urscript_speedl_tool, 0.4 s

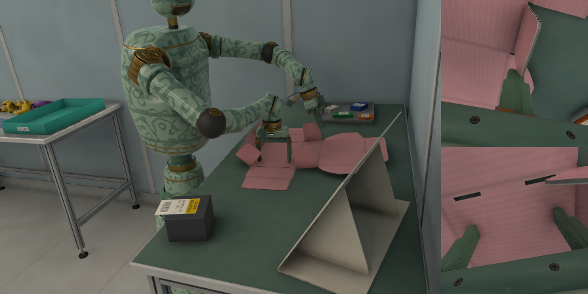R 135 580 1248, 0 100 0, -95 0 31, 100. L 344 520 1386, 30 95 -10, 32 0 95, 0. Base. Camera 595, -4 38 92, 99 12 0

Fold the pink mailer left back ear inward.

speedl(in_tool([0.000, 0.000, 0.000, 0.00, 0.00, 0.00]), a=5) # right
rq_move(24) # right
speedl(in_tool([0.066, 0.000, -0.077, 0.00, 0.00, 0.00]), a=5) # left
rq_move(255) # left
set_base([0.000, 0.000, 0.000])
